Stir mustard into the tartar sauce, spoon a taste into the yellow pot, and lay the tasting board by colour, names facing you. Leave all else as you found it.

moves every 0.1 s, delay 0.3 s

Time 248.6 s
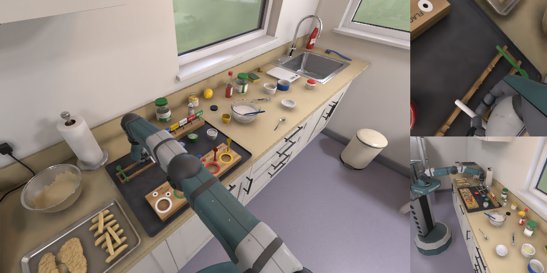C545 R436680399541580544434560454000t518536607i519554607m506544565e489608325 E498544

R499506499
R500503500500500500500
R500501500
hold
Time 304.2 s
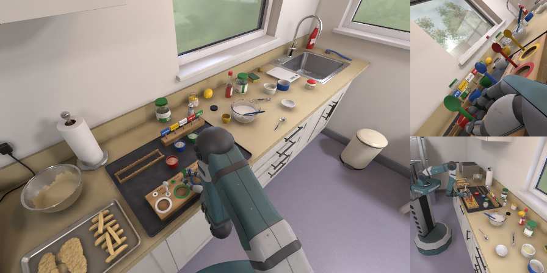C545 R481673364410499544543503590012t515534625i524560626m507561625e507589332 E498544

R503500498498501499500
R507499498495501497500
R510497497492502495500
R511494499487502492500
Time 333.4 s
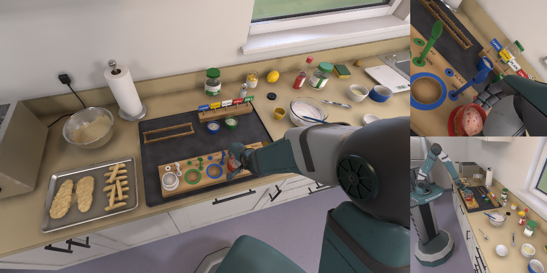C555 R532671340506600502474499597052t516510625i524578626m506577626e547541270 E540555

Ri500501499
R500497500t500502500
R500493500
R500483501
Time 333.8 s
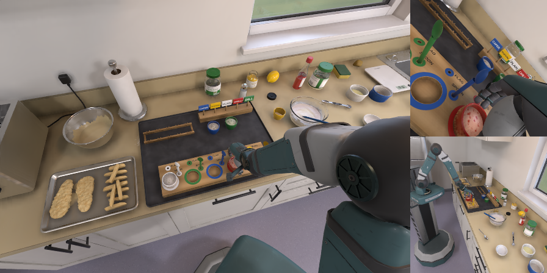C555 R532671340506600502474499597071t516503625i524589626m506589626e547541270 E540555

R499471502
R496466509
R492470519500500501500
R487479532499500501500
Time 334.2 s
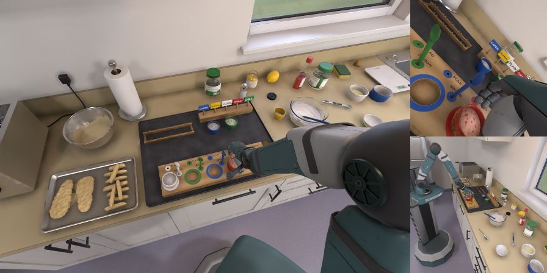C555 R532668340506600502474499597069t516505625i524588625m506588625e547540267 E540555

R482489544499500502500
R479496550
R478499551500501502500
R478500551500501503500
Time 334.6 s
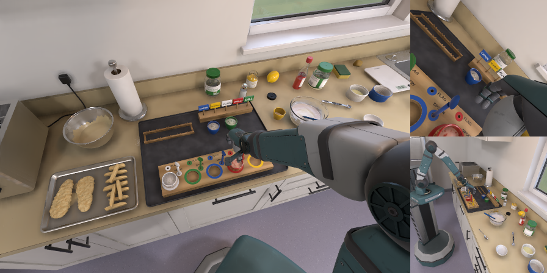C555 R529656348506600502474500597069t516505625i524588625m506589625e548537263 E540555

R478500551
R479501548500501502500
R481504544500501502500
R485509534
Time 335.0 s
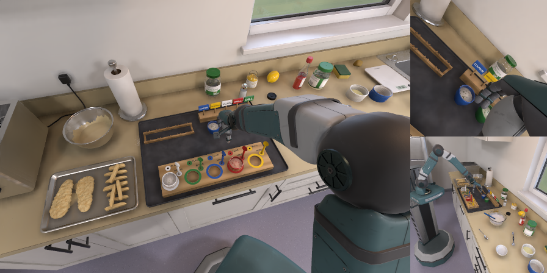C555 R520655368503600500475500597068t516505625i524588625m506589625e544545275 E540555

R491513521
R496512509501501501500
hold
R500502500
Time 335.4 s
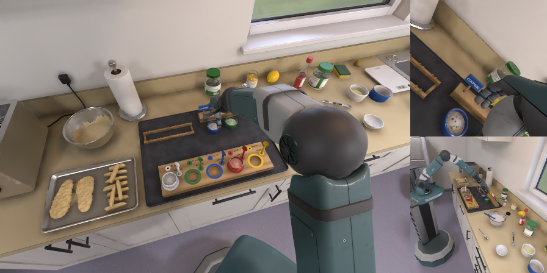C555 R512657386501600499476501597068t516505625i524588625m506589625e540556287 E540555

hold
hold
R500505500
R500510500
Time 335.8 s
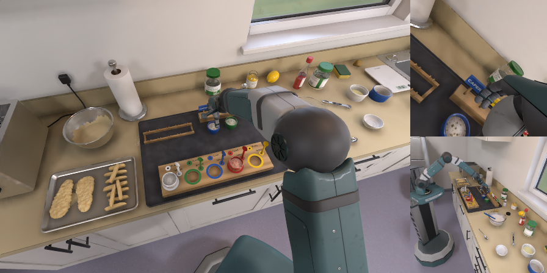C555 R511660388500600500477500597068t516505625i524588625m506589625e539559290 E540555

R499518500
R499522500
R500522499
R500519499
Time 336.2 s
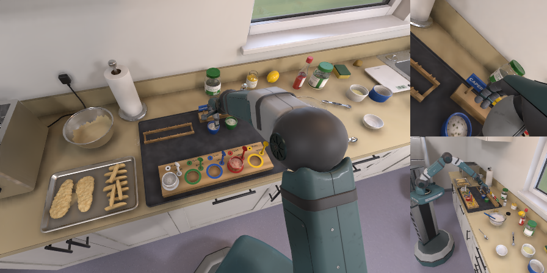C555 R511662389500600500477500597068t516505625i524588625m506589625e539560291 E540555

R500517500
R500514500
R500509500
hold
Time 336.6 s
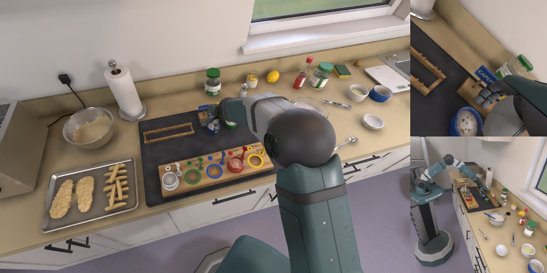C555 R511670388500600500477500597068t516505625i524588625m506589625e538564293 E540555

hold
hold
Rt500504500i500494501m500495501
hold
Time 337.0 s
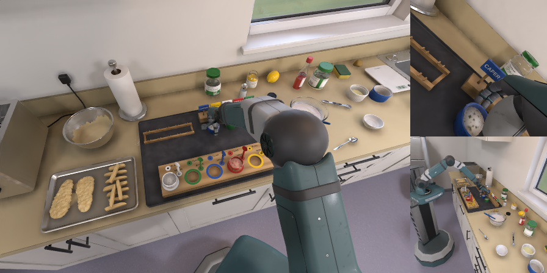C555 R511675388500600500477500597068t516505625i524588625m506589625e538566295 E540555

Ri500494500m500495500
Rt499504500i500496500m500495500
Ri500496500m500495500
Rt500504500i500495500m500495500
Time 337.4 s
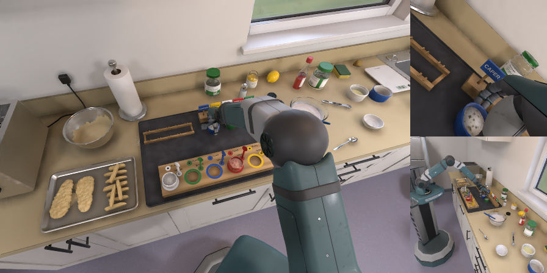C555 R511674388500600500477500597062t516507625i524584626m506585626e538566295 E540555

Rt500504500i500495500m501495500
Rt500504500i500495500m501495500
Rt500500499i500499500m500499500
Rt500505499i500498499m500498499
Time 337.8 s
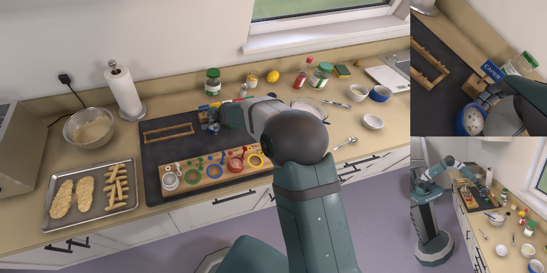C555 R511674388500600500477500597053t515511625i524579626m506579626e538566295 E540555

Rt501510499i500497499m500497498
Rt501512499i500495499m500496498
R500497500m500496499
R500494500t501511499i499493499m500494499
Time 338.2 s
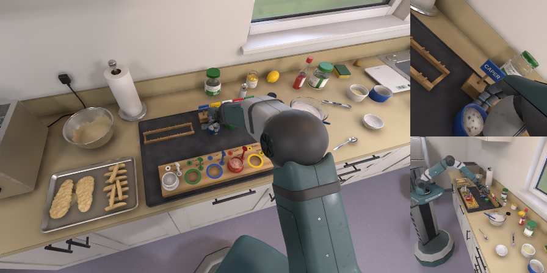C555 R511674388500600500477500597052t515510624i524577626m506577626e538566295 E540555

R501486500
R501476499
R500463499
R500453500
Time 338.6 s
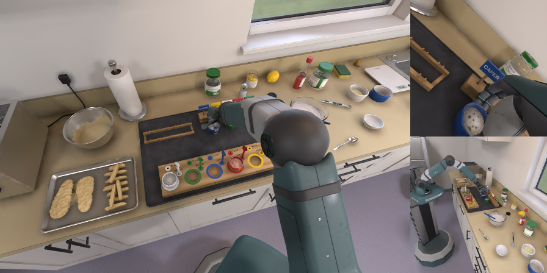C555 R511674388500600500477500597050t515512624i524577625m507577625e538565295 E540555

R500449497
R500450491500499500500
R500458480
R500469467500498500500
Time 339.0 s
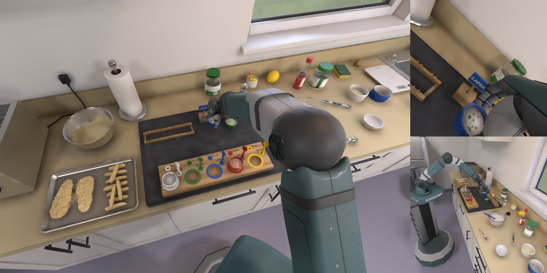C555 R511660388500600500477500597049t515512624i524577625m507577625e539559290 E540555

R500481457
R499491450499497500500
R499497446499497500500
R500500445499497500500
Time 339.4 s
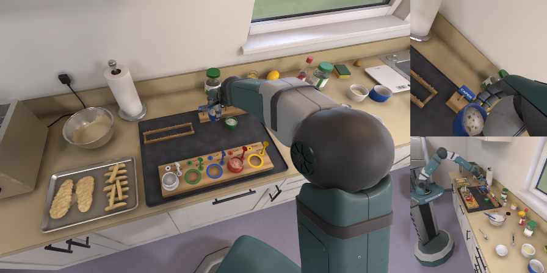C555 R511643381500600501475499597049t515512624i524577625m507577625e541548278 E540555

R500501445499497500500
R499502446499496500500
R499506450499496500500
R499512456499496500500
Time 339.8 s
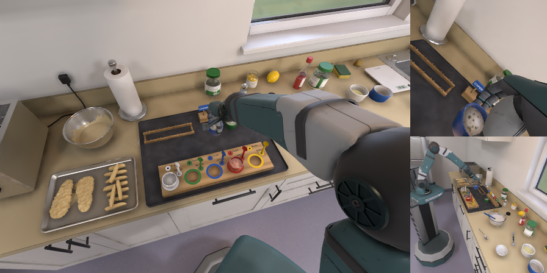C555 R511641360500600501472499596049t515512624i524577625m507577625e544538263 E540555

R499521467
R499531480499498500500
R499537491
R499539497
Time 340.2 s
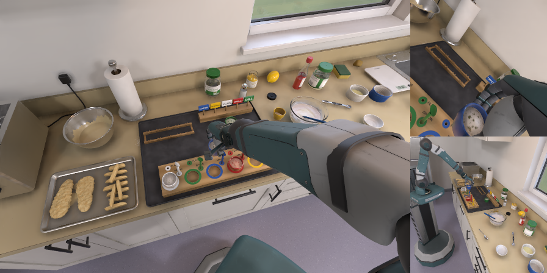C555 R511643340500600501467499594049t515512624i524577625m507577625e546533250 E540555

R499536499
R500532500
R500522500
R500510500
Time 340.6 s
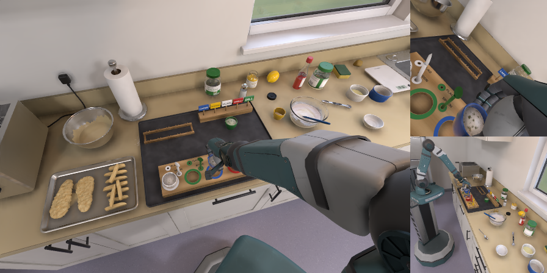C555 R511657334500600500465500594049t515512624i524577625m507577625e543535256 E540555

hold
hold
hold
R500502501
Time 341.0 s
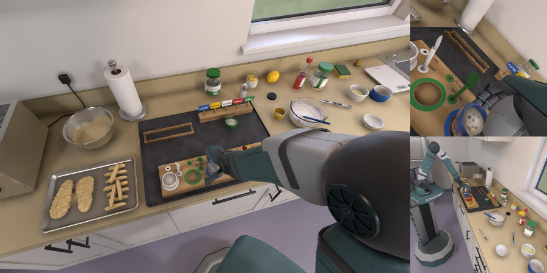C555 R511667334500600500465500594049t515512624i524577625m507577625e540539264 E540555

R501504501
R501507501
R500508501
R500509500
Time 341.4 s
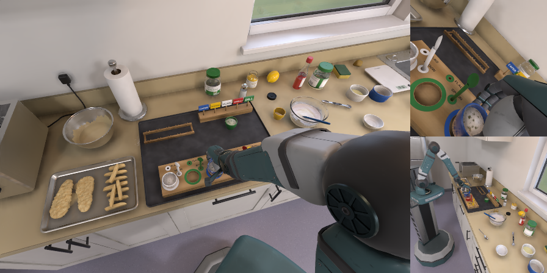C555 R511667334500600500465500594049t515512624i524577625m507577625e540539265 E540555

R500507500
R501504500
hold
R500500500
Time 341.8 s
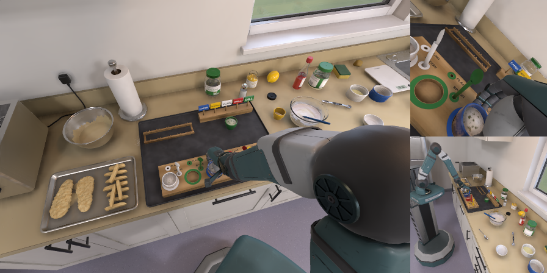C555 R511670334500600500465500594049t515512624i524577625m507577625e539541267 E540555

hold
Rt501509500i500496500m500496500
Rt500503500i500499500m500499500
Rt500499500i500501500m500501500
